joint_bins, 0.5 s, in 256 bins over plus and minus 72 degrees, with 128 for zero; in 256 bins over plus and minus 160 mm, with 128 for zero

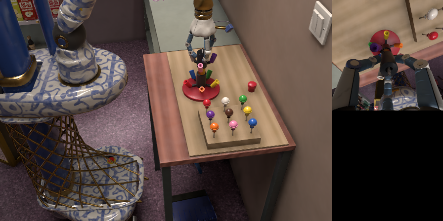R joints 19 26 28 101 -20 58 155, 518 1 172, 0 -8 -100, -74 -67 5, 37, tips 0 -25 146, 23 15 146, -23 14 146. Torso joints 543. Base. Camera 390 -1074 916, -1 73 -69, 100 -2 -4

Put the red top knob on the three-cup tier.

128 126 128 125 130 132 126 85 128 125 128 131 129 128 125 129 128 128 128 128 128
